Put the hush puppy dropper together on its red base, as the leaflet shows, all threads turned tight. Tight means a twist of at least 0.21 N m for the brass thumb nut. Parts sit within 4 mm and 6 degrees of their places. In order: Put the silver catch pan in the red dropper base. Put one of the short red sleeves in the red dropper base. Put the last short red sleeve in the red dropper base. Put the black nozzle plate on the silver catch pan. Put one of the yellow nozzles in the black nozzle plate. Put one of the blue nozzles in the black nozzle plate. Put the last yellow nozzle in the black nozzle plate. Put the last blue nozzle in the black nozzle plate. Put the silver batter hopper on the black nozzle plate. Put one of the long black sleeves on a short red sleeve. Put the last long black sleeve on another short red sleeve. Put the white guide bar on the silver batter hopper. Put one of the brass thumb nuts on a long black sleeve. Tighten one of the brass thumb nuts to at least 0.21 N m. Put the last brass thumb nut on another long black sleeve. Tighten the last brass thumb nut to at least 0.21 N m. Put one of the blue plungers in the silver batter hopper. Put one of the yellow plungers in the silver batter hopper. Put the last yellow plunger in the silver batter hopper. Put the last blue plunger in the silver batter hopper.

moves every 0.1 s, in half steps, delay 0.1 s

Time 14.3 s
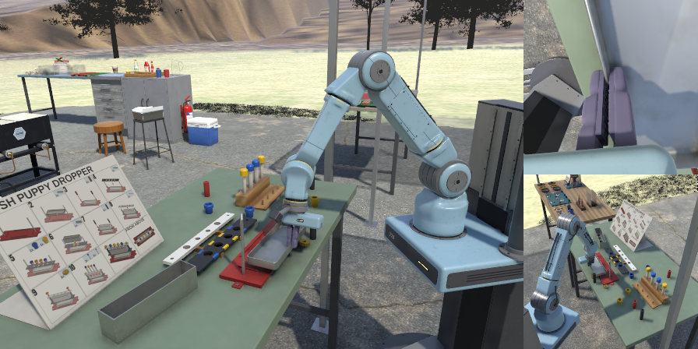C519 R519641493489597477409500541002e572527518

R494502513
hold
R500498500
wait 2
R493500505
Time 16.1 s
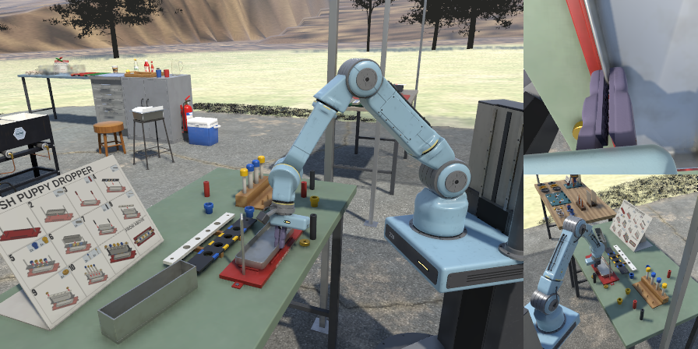C519 R511646499489597477409499541002e565532522

R500500500
hold
hold
R500500500499500502512
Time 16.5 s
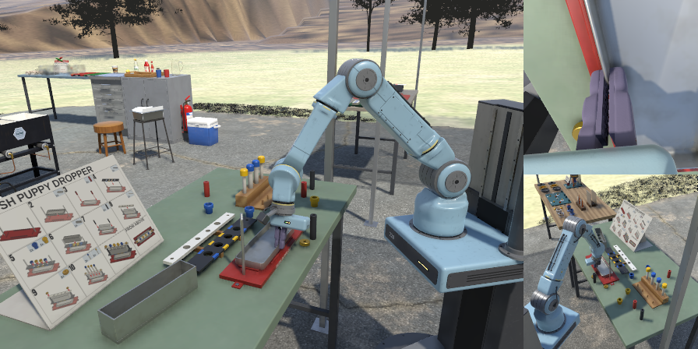C519 R511646499489597478409499541002e565532522

hold
hold
hold
hold
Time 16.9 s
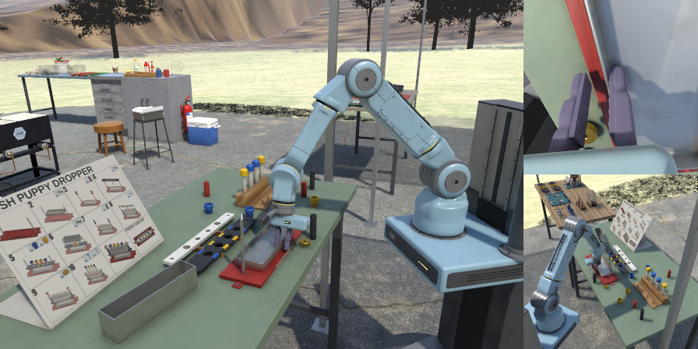C519 R511646499488597477409499541018e565532522

hold
R499492502500500500519
R496480502
R497460503500498500500
R504442508
R513426522499496502500
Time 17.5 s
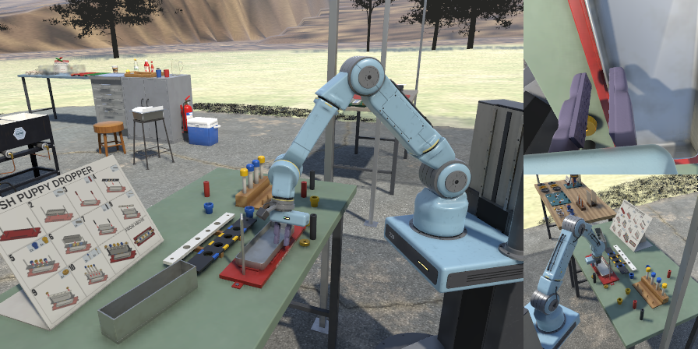C519 R510640500488597477409499541019e570528522

R521416537496494502500
R531416550494494500500
R533420557494492500500e565458547
R532432558494490500500
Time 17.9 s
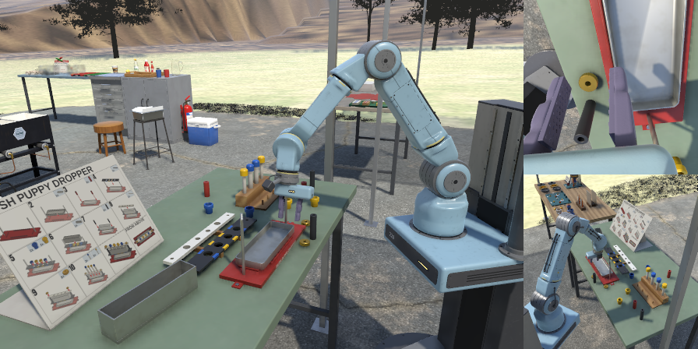C519 R516622509488596474407499537037e584518531

R532448561493490502500
R532474567493490502500
R538496579493488502500
R537514589492486501500
